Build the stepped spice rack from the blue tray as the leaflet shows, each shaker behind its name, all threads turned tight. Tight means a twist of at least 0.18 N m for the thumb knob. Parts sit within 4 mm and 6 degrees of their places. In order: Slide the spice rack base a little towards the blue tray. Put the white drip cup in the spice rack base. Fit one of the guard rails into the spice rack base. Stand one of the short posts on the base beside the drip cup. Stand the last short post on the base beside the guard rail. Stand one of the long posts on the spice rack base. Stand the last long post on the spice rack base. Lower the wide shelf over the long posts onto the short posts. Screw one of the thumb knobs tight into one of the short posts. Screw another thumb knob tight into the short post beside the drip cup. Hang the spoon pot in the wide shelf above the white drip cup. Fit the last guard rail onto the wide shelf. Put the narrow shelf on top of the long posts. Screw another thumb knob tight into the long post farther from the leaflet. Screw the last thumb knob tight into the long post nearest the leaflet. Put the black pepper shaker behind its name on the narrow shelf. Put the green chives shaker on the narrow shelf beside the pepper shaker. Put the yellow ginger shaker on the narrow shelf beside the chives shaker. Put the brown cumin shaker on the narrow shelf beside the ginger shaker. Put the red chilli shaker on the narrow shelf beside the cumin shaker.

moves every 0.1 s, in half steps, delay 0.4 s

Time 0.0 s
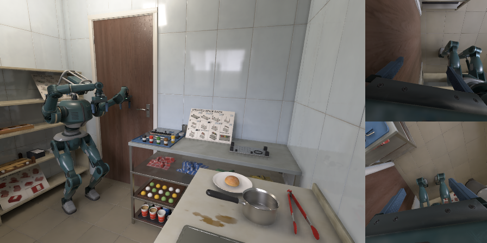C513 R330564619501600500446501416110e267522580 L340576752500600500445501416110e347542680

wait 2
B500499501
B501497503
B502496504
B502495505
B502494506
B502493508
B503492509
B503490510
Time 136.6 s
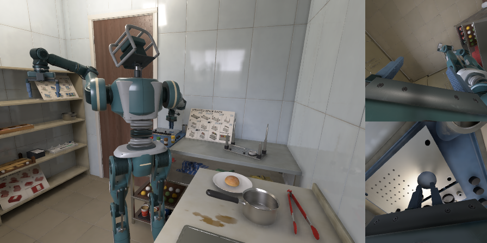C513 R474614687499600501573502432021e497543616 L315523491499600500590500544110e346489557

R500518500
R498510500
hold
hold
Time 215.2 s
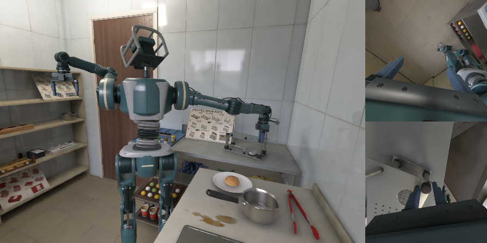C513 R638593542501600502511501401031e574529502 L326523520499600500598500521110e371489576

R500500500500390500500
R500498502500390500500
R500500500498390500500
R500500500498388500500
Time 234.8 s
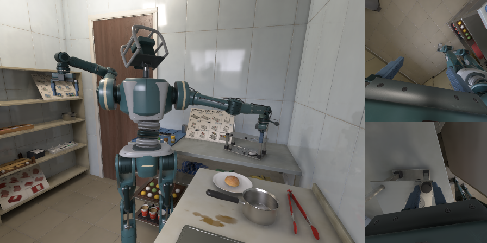C513 R638594542500600501470501404031e574530503 L326523520499600500598501521110e371489576

R500500500500388502500
R500500502500388502500
R500500502500390500500
R500500498500390500500
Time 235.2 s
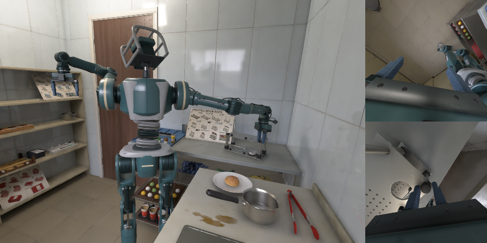C513 R638594542501600502550501413031e574530502 L326523520499600500598500521110e371489576

R500500498500390500500
R500500500500390500500
R500500500500390500500
R500500500500390500500
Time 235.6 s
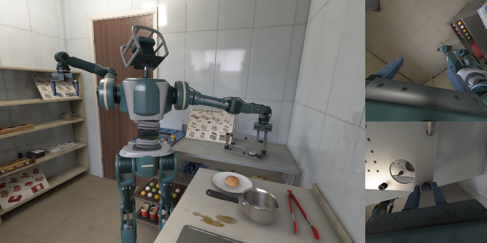C513 R638594542500600502598500478031e574529503 L326523520499600500598500521110e371489576

R500500500500390500500
R500500500500390500500
R500500500500390500500
R500500500500390500500
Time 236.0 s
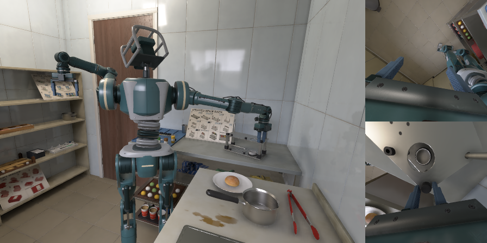C513 R638594542500600502583499556031e574528503 L326523520499600500598500521110e371489576

R500500500500390500500
R500500500500396500500
R500500500500434500500
hold
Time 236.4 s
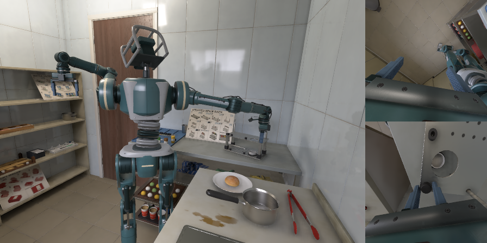C513 R638594542500600501515499599031e575527503 L326523520499600500598500521110e371489576

hold
hold
R500500500500546500469
R500500500500590500500
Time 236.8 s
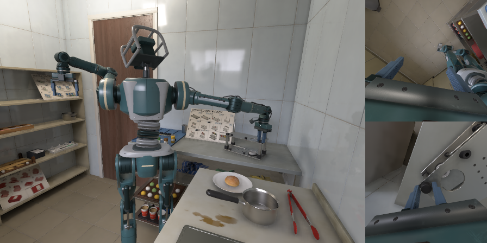C513 R638594542500600501466499594031e575527503 L326523520499600500598500521110e371489576

R500500500500608500500e498510500
R500500500500608500500
R500500500500610498500
R500500500500610498500
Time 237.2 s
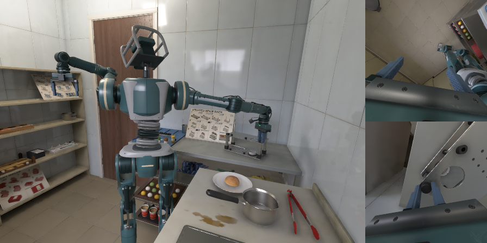C513 R638594542500600501508499600025e575527503 L326523520499600500598500521110e371489576

R500500500500610500500
R500500500500608500500
R500500500500608500500
R500500500500610500500
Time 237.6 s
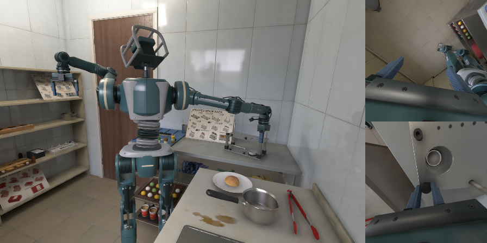C513 R638594542500600501571499570025e574528502 L326523520499600500598500521110e371489576

R500500500500610500500
R500500500500610500500
R500500500500610500500
R500500500500608500500
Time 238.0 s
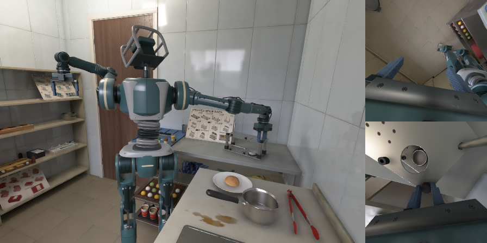C513 R638594542500600502599500486025e574529503 L326523520499600500598500521110e371489576

R500500500500608500500
R500500500500610500500
R500500500498610500500
R498500500498610500500e498510500
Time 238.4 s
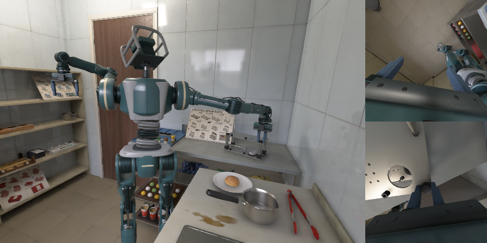C513 R638594542500600502566501425025e574529503 L326523520499600500598501521110e371489576

R498500500500610500500
R498500500500610500500
R498500502500610500500
R500500502500610500500
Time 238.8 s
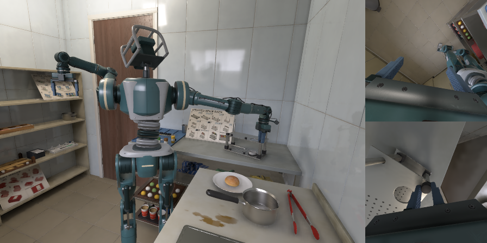C513 R638594542500600502491502400025e574530503 L326523520499600500598501521110e371489576

R500500500500612500500
R500500500500612500500
R500500498500614500500
R500500498500610500500
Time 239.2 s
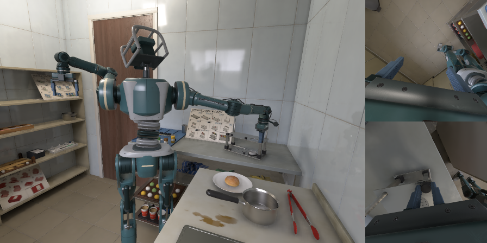C513 R638594542500600502422501437025e574531503 L326523520499600500598500521110e371489576

R500500500500590500500
R500500500500566500500
R500500500500542500500
R498500498500524500500
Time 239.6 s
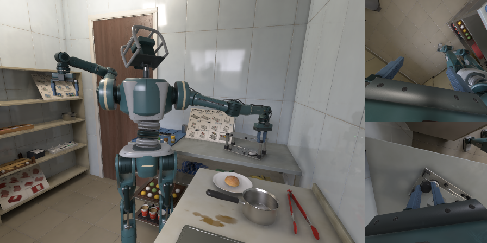C513 R638594542500600502401500512026e574532503 L326523520499600500598501521110e371489576

R498500498500512500500
hold
hold
R498500500500502500510
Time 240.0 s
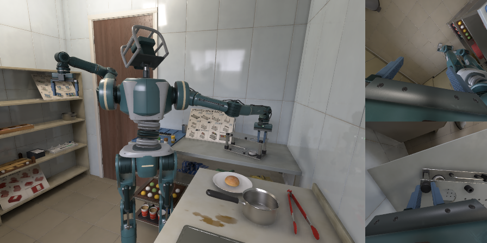C513 R638594542500600502410500543025e574533503 L326523520499600500598501521110e371489576

R498500500500502500506
R500500500
hold
R500500502500494500500
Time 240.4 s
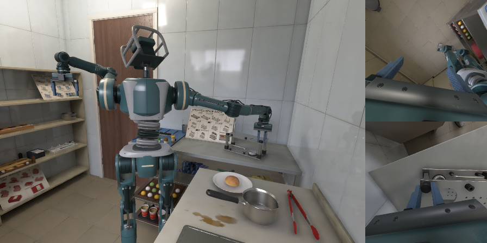C513 R638594542500600502411500545029e574533502 L326523520499600500598501521110e371489576

R500500500500462500500
R500500500498430500500
R500500500498414500500
R500500502500410500500
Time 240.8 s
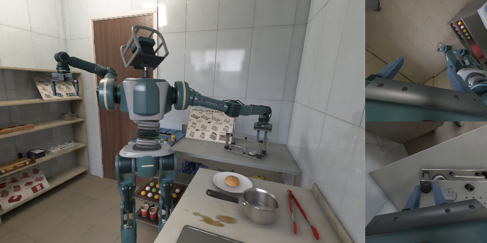C513 R638594542501600502410500544031e574533502 L326523520499600500598501521110e371489576

R500500500500410502500
R500500500500410502500
R500500500500412500500
R500500500500418500500
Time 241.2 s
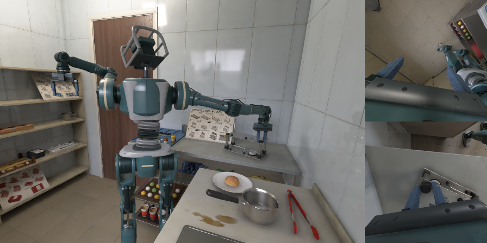C513 R638594542501600501401501487031e574532502 L326523520499600500598501521110e371489576

R500500500500448500500
R500500500500480500500
hold
hold
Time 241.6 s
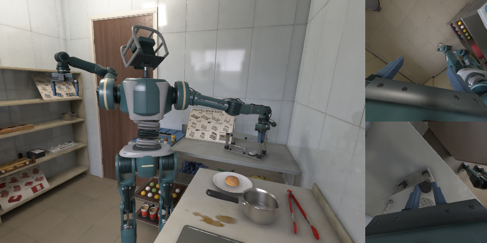C513 R638594542500600501429501430031e574530503 L326523520499600500598500521110e371489576

R500492500
R500480500
R500464500
R500454500
